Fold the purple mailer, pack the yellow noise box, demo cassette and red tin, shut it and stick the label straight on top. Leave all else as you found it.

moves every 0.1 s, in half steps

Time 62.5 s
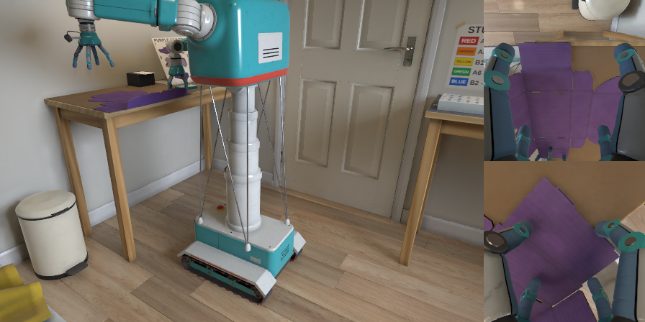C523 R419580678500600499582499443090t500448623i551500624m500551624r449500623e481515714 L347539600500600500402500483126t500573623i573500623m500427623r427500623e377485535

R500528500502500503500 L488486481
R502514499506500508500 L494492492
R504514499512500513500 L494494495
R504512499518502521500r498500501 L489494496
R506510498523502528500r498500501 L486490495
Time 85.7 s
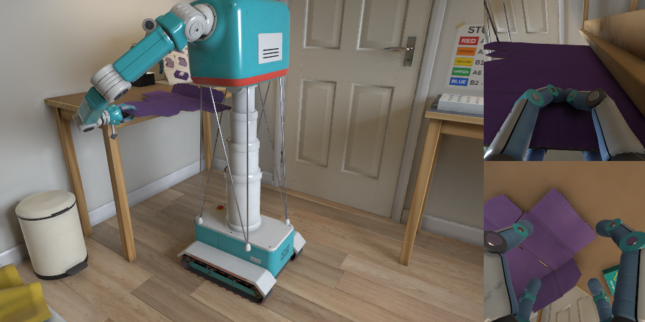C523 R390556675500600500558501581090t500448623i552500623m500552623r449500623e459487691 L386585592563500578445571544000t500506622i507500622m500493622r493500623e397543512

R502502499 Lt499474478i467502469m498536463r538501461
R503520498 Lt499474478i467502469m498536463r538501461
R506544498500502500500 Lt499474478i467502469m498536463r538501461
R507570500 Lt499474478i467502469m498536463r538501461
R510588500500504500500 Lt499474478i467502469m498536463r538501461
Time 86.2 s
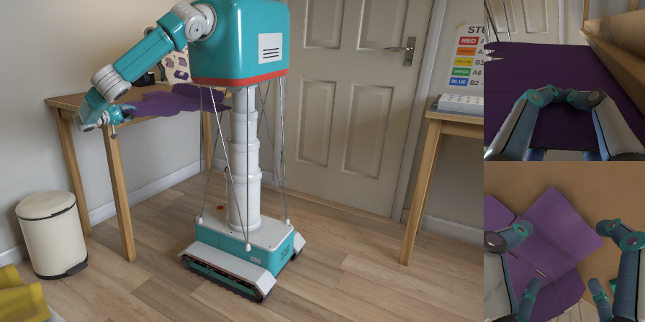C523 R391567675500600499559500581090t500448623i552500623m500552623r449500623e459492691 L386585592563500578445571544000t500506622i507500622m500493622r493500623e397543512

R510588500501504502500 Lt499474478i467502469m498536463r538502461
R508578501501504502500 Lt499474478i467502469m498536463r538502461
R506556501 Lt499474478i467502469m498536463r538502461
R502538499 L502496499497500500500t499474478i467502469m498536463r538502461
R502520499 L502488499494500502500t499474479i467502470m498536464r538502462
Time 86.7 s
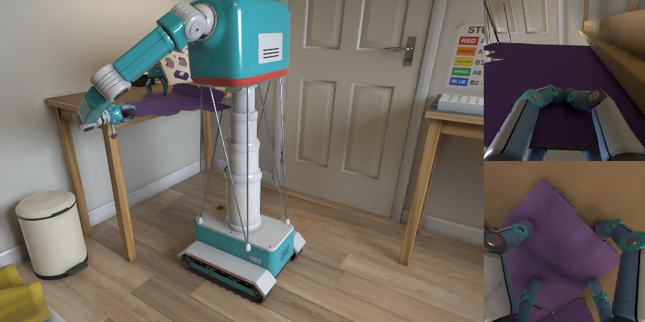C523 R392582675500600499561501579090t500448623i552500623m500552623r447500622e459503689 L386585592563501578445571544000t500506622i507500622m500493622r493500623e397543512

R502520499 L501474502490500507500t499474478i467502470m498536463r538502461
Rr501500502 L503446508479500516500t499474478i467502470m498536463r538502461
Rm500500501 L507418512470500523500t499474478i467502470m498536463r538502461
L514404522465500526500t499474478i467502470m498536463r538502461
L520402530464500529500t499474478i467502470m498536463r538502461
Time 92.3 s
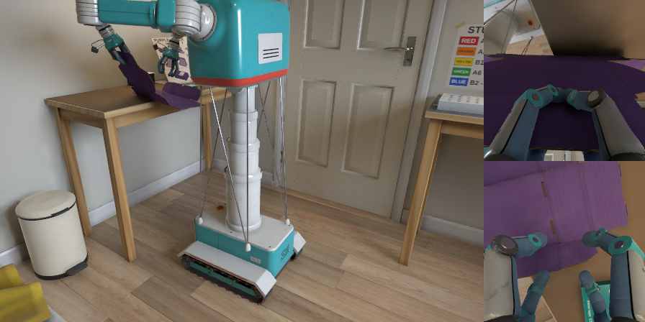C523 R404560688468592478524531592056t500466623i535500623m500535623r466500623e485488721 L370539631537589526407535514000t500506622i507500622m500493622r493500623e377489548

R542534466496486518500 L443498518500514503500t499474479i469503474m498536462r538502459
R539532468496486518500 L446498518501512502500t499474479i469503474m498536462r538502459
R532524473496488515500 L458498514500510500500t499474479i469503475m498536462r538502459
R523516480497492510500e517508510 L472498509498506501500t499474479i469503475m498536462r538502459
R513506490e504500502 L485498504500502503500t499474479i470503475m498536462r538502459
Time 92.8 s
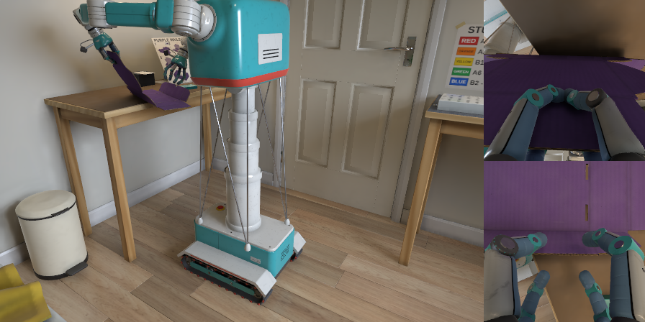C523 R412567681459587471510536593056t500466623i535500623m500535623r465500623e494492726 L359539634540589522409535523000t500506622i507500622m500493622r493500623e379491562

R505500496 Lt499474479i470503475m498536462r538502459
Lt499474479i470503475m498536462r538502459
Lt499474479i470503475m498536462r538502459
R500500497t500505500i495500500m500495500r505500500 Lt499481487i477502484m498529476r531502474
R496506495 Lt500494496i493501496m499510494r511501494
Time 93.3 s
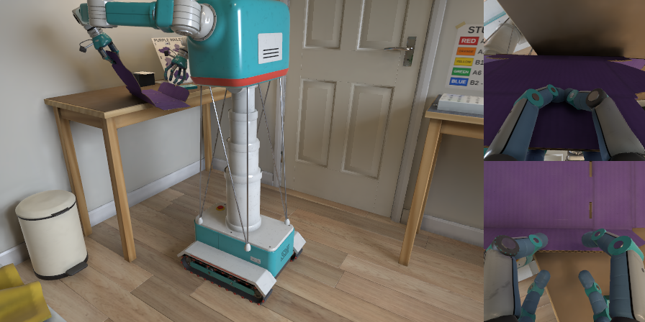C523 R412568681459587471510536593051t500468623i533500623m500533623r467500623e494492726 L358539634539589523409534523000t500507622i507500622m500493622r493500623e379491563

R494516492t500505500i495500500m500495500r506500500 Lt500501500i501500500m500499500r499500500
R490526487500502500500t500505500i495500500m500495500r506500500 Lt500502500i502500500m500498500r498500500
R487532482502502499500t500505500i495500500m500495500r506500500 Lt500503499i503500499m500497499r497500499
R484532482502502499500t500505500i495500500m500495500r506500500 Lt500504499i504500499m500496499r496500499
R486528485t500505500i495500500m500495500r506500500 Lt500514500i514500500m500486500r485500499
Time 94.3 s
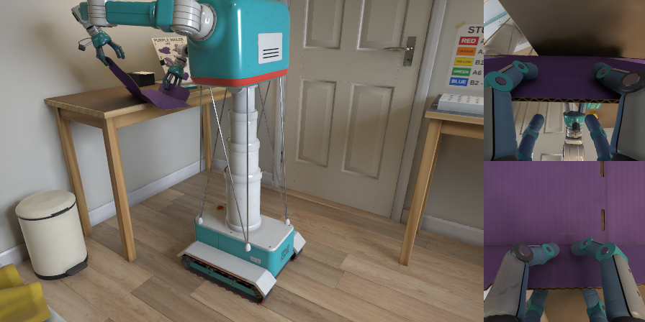C523 R408578676460587472512535593022t500484623i519500623m500519623r484500624e487499722 L357537634539589523409534523088t500551624i550500624m500450624r450500624e380490563

Rt500505500i494500500m500494500r506500500 L480452487t500524501i527500500m500473500r473500500
Rt500505500i494500500m500494500r506500500 L479446486t500515500
Rt500505500i494500500m500494500r506500500 L480446483498498501500t500509499i509500499
Rt500505500i494500499m500494499r507500499 L483452470491488504500
R502496499502502499500i494500499m500494499r507500499 L486460451483476510500
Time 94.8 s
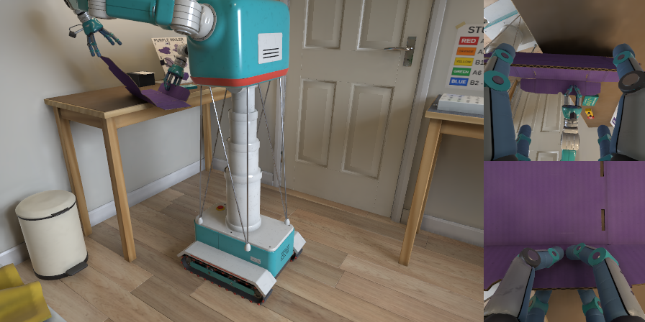C523 R408578676460587472512535593007t500490624i511500623m500510623r491500624e487499722 L352524628536591521407533516126t500572623i572500623m500428623r427500623e380484564

Rt500500499i494500500m500494500r502500499 L491470432473460518500
Rt500502499i498500499m500499499r504500498 L495478416468446524500
R502498499t500511494i486500492m500487492r517500490 L495482411468440527500
Rt500519488i476500482m500477482r528500480 L495484411470440527500
R500498493500508500500t500522485i470500476m500471477r533500473 L497492420476446525500
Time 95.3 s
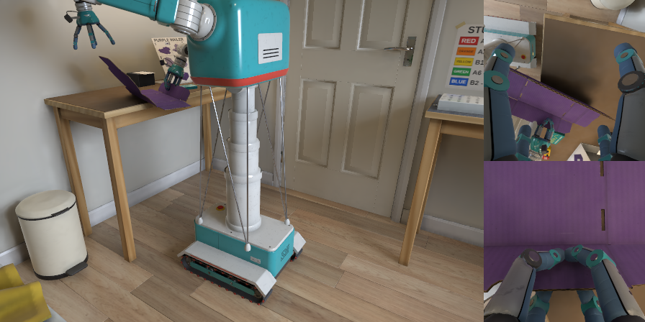C523 R408578676460587473514535593002t500492622i509500623m500507622r493500624e486498722 L349520605507600505408509462126t500573623i572500623m500428623r427500623e379473541

R498498481501516502500i471500477 L498502431484454519500
R497496470501526502500m500473479r531500474 L498514447493466510500
R496498461500536500500 L498524457497476502500
R494498455500542500500 L498528461498482501500
R495498454500542503500 L498528461500482500500
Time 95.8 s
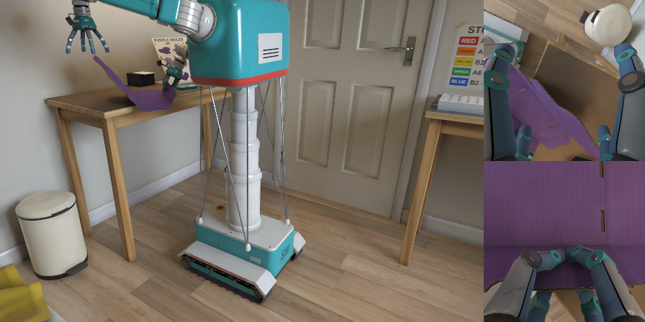C523 R406578667454588486540534585001t500493622i508500623m500507622r493500623e481499718 L348525592499600500421499439126t500573623i572500623m500428623r427500623e381471528

R502496449500542503500 L501528462500482500500
R505496444498542501500e465522466 L501530462500482500500
R507496440500542500500 L500528463500482500500
R508496441500542500500 L498530461500482500500
R510498443500540503500 L499534468500484500500
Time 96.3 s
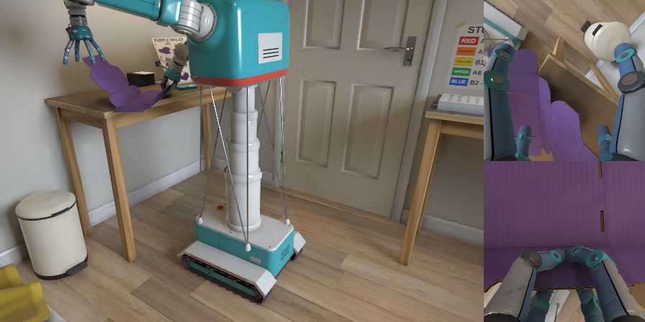C523 R408578653452588504568534564001t500493622i508500623m500507622r493500623e472506709 L348534582500600500432499426126t500573623i572500623m500428623r427500623e382474519

R510498447500538503500 L500540477500486500500
R514498452498536501500 L501550492500490500500e498514497
R516498458500534500500 L502560503500492500500e495516506
R517498462500532500500 L503564510500494500500
R517496462500530500500 L501566512500494500500
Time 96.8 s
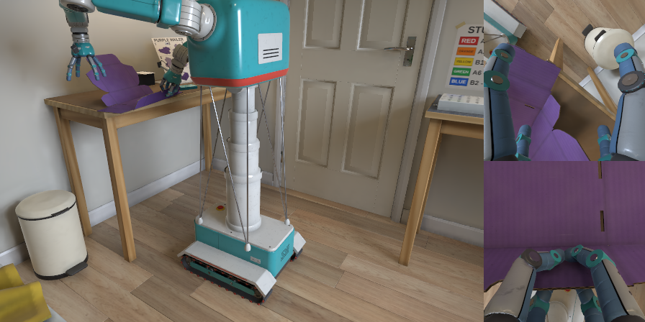C523 R412578642456588519585534540001t500493622i508500623m500507622r493500623e465512697 L348550582500600499439500421126t500573623i572500623m500428623r427500623e381479519

R517496462500530500500 L501566512500494500500
R517498462501530502500 L503562510500494500500
R514498469500524503500 L504550509
R510498477500518503500 L502534506501496502500
L501516502
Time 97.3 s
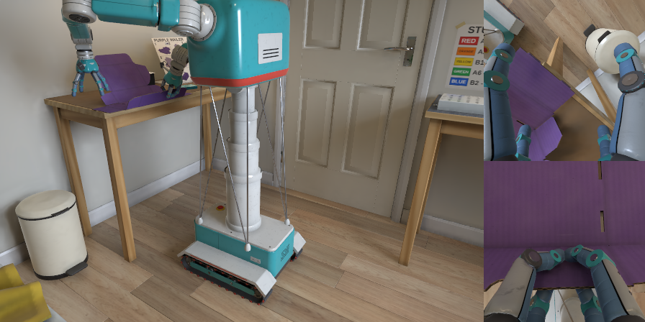C523 R415578634460587529591535520001t500493622i508500623m500507622r493500623e460516686 L348564584500600500443500418126t500573623i572500623m500428623r427500623e379486523

hold
Ri471499476m499474479
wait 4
L503494500
hold
hold
Rt500518488i472499478m499475481r530499476
Rt500509495i485500491m500487492r516500490
Rt500499500i500500501m500500501r500500501
Rt500499500i502500500m500502500r499500500
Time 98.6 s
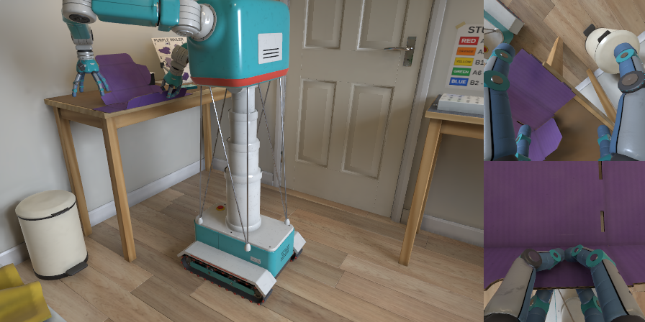C523 R415578634460587528591535521003t500491623i509500623m500508623r492500624e460516686 L348564584500600500443500418126t500573623i572500623m500428623r427500623e379486523

Rt500498499i503500499m500502499r498500499
Rt500497499i503500499m500503499r497500499
Rt500491500i509500500m500509500r489500499
Rt500481500i519500500m500520501r479500499
Rt500476500i524500500m500525501r474500499
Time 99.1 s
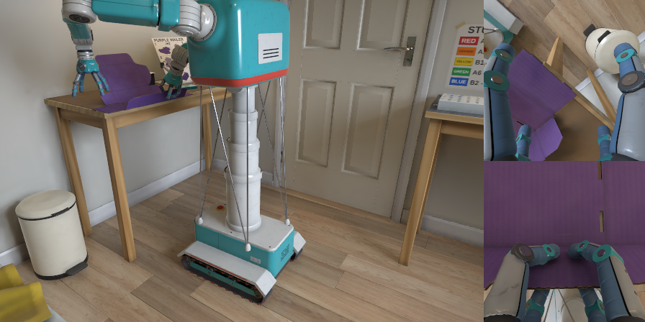C523 R415578634460587528591535520023t500481623i518500623m500517622r482500623e460516686 L348564584500600500443500418126t500573623i572500623m500428623r427500623e379486523

Rt500474500i527500500m500528501r473500500
Rt500476500i526500500m500527500r474500500
Ri518500500
hold
Rt500497500m500504500
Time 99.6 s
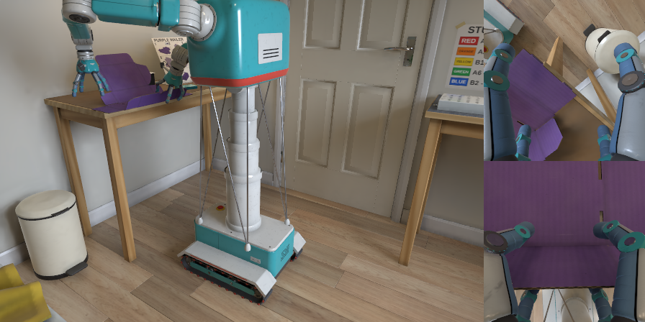C523 R415578634460587528591535520088t500449623i550500623m500550623r450500623e460516686 L348564584500600500443500418126t500573623i572500623m500428623r427500623e379486523

hold
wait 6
R503494498
R506488495
R513474490
R519456486
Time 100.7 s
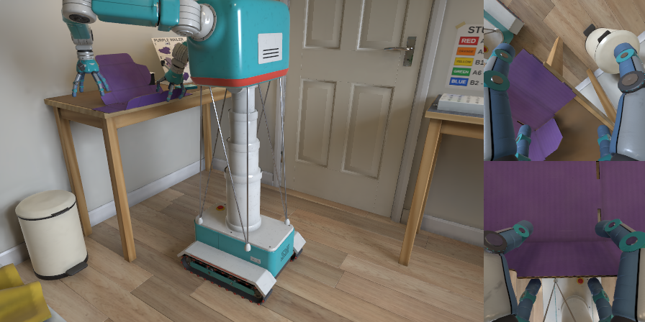C523 R417574633460587528591535521090t500448623i551500623m500552623r449500623e460515686 L348564584500600500443500418126t500573623i572500623m500428623r427500623e379486523

R524446492496504498500
R528446507490512497500
R529452536482522493500
R531460564474534489500 L500498500
R527468585469542486500
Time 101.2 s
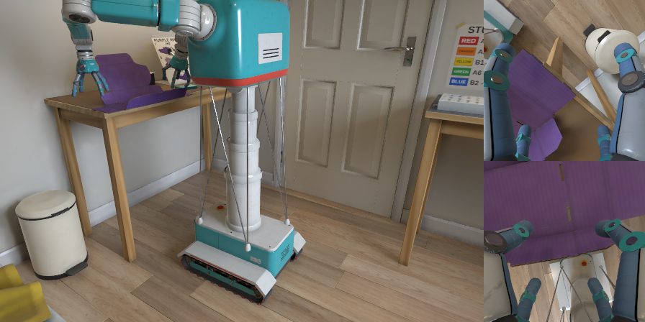C523 R424562642471593521595530497090t500448623i551500623m500552623r449500623e464512696 L348564584500600500443500418126t500573623i572500623m500428623r427500623e379486523

R519478591469544486500
R504490592472546483500
R491500594474546482500
R484508595476544481500
R482516589480542480500
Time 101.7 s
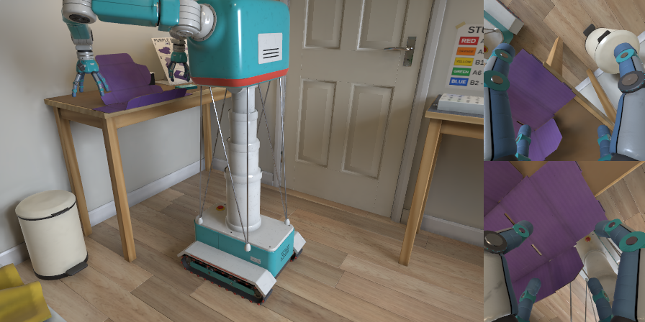C523 R423562667494600505588508453090t500448623i551500623m500552623r449500623e478515713 L348564584500600500443500418126t500573623i572500623m500428623r427500623e379486523

R483530568486532485500
R486546541494516492500
R485560524498506497500
R485566514500502500500
R490562507
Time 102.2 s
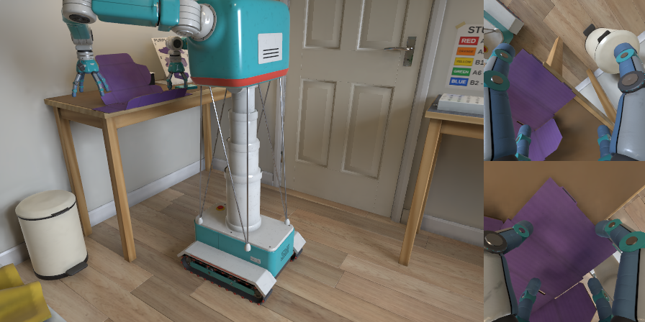C523 R418577676500600500582500442090t500448623i551500623m500552623r449500623e481521713 L348564584500600500443500418126t500573623i572500623m500428623r427500623e379486523

R495550504
R498538501
R500524500
R501524502
L498500501
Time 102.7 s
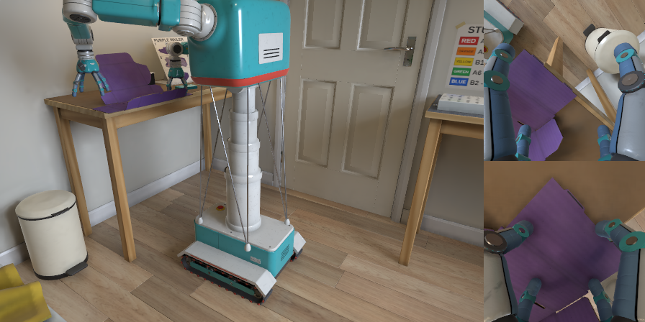C523 R418582676499600499582500443091t500448623i551500623m500553622r450500622e481524711 L349564584499600500443500418126t500573623i572500623m500428623r427500623e379486523

Rr498500502
hold
Rr497500502
Rm500498501 Lt500502499i503500499m500497499r497500499
Lt500512494i512500494m500488494r488500494
Rm500498502r496500502 Lt500523485i524500485m500476485r477500485
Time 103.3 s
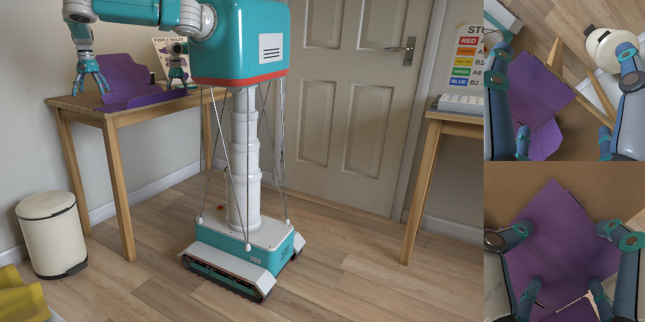C523 R418582676499600498582499443091t500448623i551500623m500553622r450500622e482524712 L349564584499600500443500418126t500576621i576500622m500424622r424500622e379486523

Lt500527479i528500479m500472479r473500479
Rr495500502 Lt500520482i522500481m500478481r478500481
Rt500500501 Lt500511489
hold
Rm500497501r494500501
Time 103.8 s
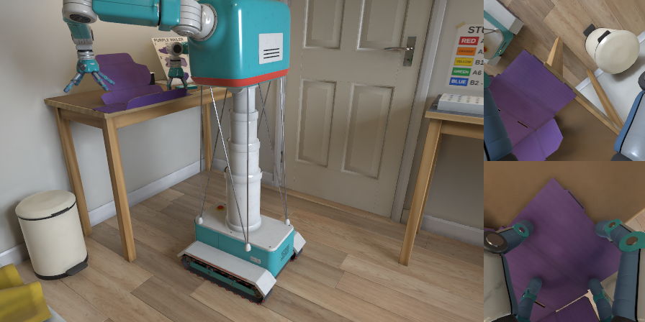C523 R418582676499600497582499443091t500448624i551500623m500552623r450500623e482524712 L349564584499600500443500418126t500604601i604500601m500396600r396500601e379486523

hold
Rr493500501 L507506500499494498500
L518514497496486501500
Rt500500499 L535528494491474502500
Rr492500501 L550538493490464503500
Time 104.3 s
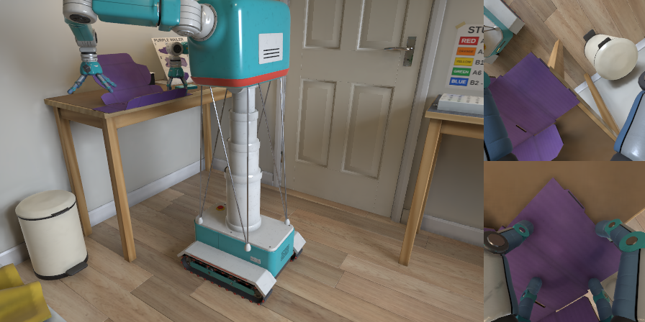C523 R418582676499600498582499443091t500448624i551500623m500552623r450500623e482524712 L353567583499600496452496413126t500605600i604500600m500396600r396500600e379486523

L557544492488458504500
Rr491500501 L558546494486458505500
Rm500496501 L550538500489466506500
L532522509492482503500e495506524
Rr490500500 L518512517496492501500e496502528
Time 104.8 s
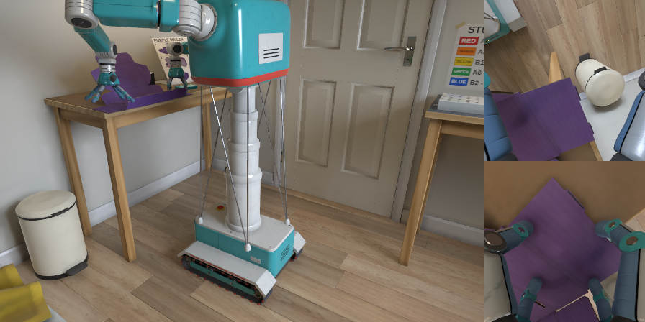C523 R418582676499600497582499443091t500448623i551500623m500552623r450500623e482524712 L366577582497599486481486403126t500605599i604500600m500396600r396500600e377489527

L516510521496496501500e494510529
L521514524494498499500e497552512
Rr489500500 L518510524496498501500e502602493
L515510534494498502500e510632500
L513510550494498502500e516622531
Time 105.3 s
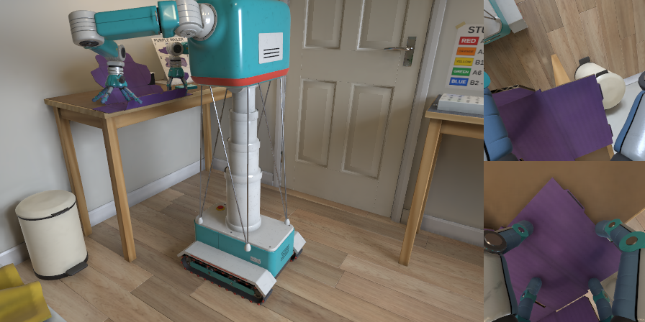C523 R418582676499600497582500443091t500448623i551500623m500552623r450500623e482524712 L371580589497598481483481403126t500605599i604500600m500396600r396500600e378508530

L499502556e510572547
Rm500495501r488500500 L479492548e504522545
L464490539500504500500
Rt500500501 L460494537500506500500
Rr487500500 L462502539503510500500i502500498
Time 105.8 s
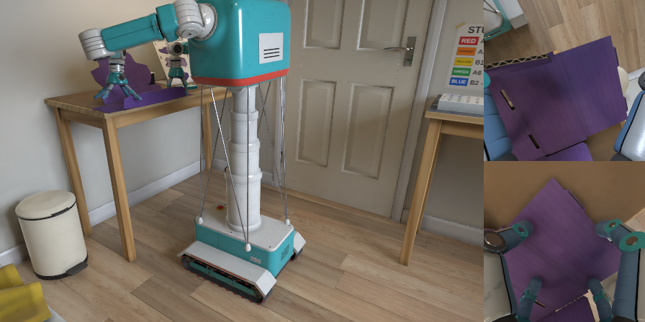C523 R418582676498600498582500442091t500448623i551500623m500552623r450500623e482524712 L367579601497598480481479404126t500605599i604500600m500396600r396500600e379516541

L464510539504514502500
L469512538504522502500i502500497
Rr487500499 L478514537504528502500i503500496
Rm500494501r487500499 L488512531502530503500
Rr487500499 L497510522501532504500i502500497
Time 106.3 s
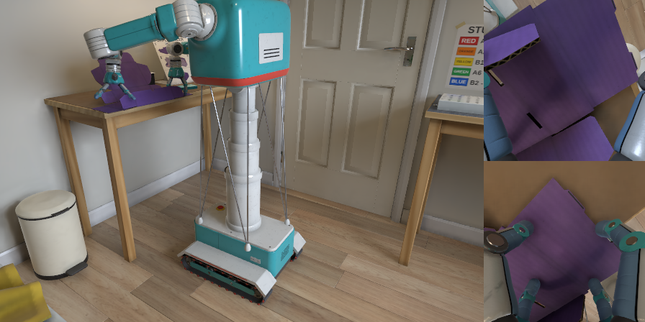C523 R418582676499600498582500442091t500449624i551500623m500553623r444500623e482524712 L361580610495599484460483410126t500605599i605500599m500396600r396500600e379516549

L506506511499524506500
Rt500503500i496500500m500493501r502500501 L512504499496514508500
Rt500509499i487500499m500486500r517500501 L518500487492508509500
Rt500516499i478500498m500477499r528500501 L526498481488506511500i502500497r498500498
Rt500518498i475500496m500471497r534500499 L530502477487504510500
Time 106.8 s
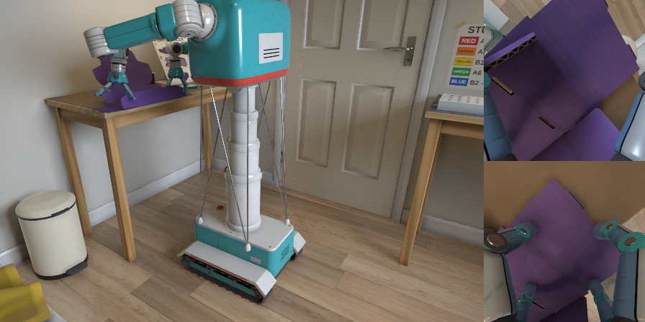C523 R418582676500600498582499443084t500454623i548500623m500552622r440500622e481524711 L364579609488597479451476417126t500605599i605500599m500396600r396500601e379515549

Rt500511499i478500497m500476498r528500500 L529506476486502508500r498500497
Rt500492500i498500500m500504501r509500500 L524514482486502505500r497500496
Rt500483501i504500500m500520502r505500500 L516522488490504503500
Rr505500501 L507522492493502500500i503500496
Rm500523502
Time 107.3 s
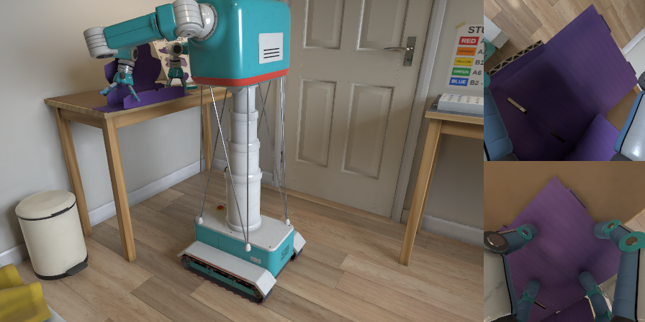C523 R417582676498600499582500442071t500451623i550500623m500535621r446500622e481524711 L369579605482594472452467419126t500605599i605500599m500396600r396500600e379515549

Ri504500501m500525502r505500502 Lm500499498
Rm500527501r505500502 Lr497500496
Rm500528500r505500502
Ri500500499m500530499r505500502 Lm500498498
Ri498500499m500529498 L499514498496504501500i503500495m500498497
